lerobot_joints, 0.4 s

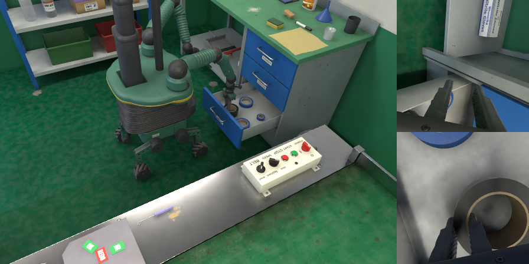R joints -18 90 -5 61 10 29 9, 535 -67 32, 0 0 -100, 1 -100 0, 18. L joints 39 60 36 137 3 -53 48, 516 167 274, 74 -12 -66, 66 -10 75, 33. Torso joints 315. Base. Camera -544 -1498 1567, 35 60 -72, 88 -47 3
{"right_j1.pos": -18.1, "right_j2.pos": 90.3, "right_j3.pos": -4.7, "right_j4.pos": 61.0, "right_j5.pos": 9.9, "right_j6.pos": 28.8, "right_j7.pos": 9.0, "right_grip.pos": 17, "left_j1.pos": 38.9, "left_j2.pos": 60.4, "left_j3.pos": 36.4, "left_j4.pos": 136.6, "left_j5.pos": 2.6, "left_j6.pos": -52.6, "left_j7.pos": 47.6, "left_grip.pos": 30, "t1.pos": 315.1, "forward.pos": 0.0, "left.pos": 0.0, "turn_left.pos": 0.0}

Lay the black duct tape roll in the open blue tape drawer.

{"right_j1.pos": -18.0, "right_j2.pos": 90.4, "right_j3.pos": -4.7, "right_j4.pos": 60.9, "right_j5.pos": 9.9, "right_j6.pos": 28.9, "right_j7.pos": 8.9, "right_grip.pos": 42, "left_j1.pos": 38.9, "left_j2.pos": 60.4, "left_j3.pos": 36.4, "left_j4.pos": 136.6, "left_j5.pos": 2.6, "left_j6.pos": -52.6, "left_j7.pos": 47.6, "left_grip.pos": 30, "t1.pos": 315.1, "forward.pos": 0.1, "left.pos": 0.0, "turn_left.pos": 0.0}
